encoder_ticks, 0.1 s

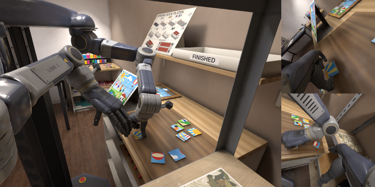R joints 32 77 -95 136 41 -103 98, 343 -81 174, 0 0 -100, 100 0 0, 96, tips 15 -12 123, 21 106 124, 4 106 125, -13 107 122, -28 104 102. L joints 7 75 -108 72 91 -105 -164, 393 92 30, 0 0 -100, 61 -79 0, 36, tips 15 -11 112, 15 -82 113, 6 -43 74, -10 -40 66, -21 -39 59. Torso joints 623. Base. Camera 535 -444 458, -23 89 -39, 97 26 1
2408,2927,963,3593,2509,878,3164,96,15,-12,123,21,106,124,4,106,125,-13,107,122,-28,104,102,2124,2902,822,2866,3083,858,185,36,15,-11,112,15,-82,113,6,-43,74,-10,-40,66,-21,-39,59,623,0,0,2048

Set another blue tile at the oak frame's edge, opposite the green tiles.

2408,2927,963,3593,2509,878,3164,96,15,-12,123,21,106,124,4,106,125,-13,107,122,-28,104,102,2127,2902,821,2868,3082,858,186,37,15,-11,112,15,-82,113,6,-43,74,-10,-41,66,-21,-39,59,623,0,0,2048
